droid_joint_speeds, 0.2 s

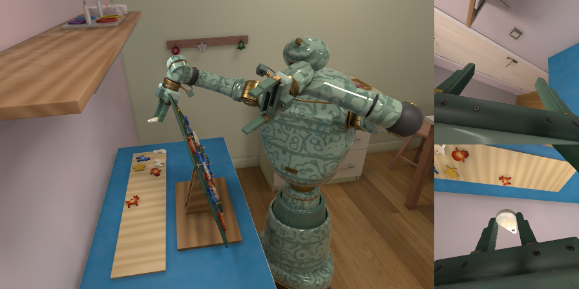R joints 138 76 -99 112 -138 120 14, 484 -434 373, 45 -21 -87, 38 92 -3, 34. L joints 124 30 -80 101 66 -85 -158, 629 76 562, 97 -17 -16, -20 -29 -94, 110. Torso joints 279. Base. Camera 1218 430 862, -68 -54 -49, -60 80 -4

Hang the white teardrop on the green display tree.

[0.48, -0.08, 0.10, 0.55, -0.20, 0.63, 0.37, 1.00, 0.00, 0.00, 0.00, 0.00, 0.00, 0.00, 0.00, 0.00, 0.001, 0.000, 0.000, 0.00]
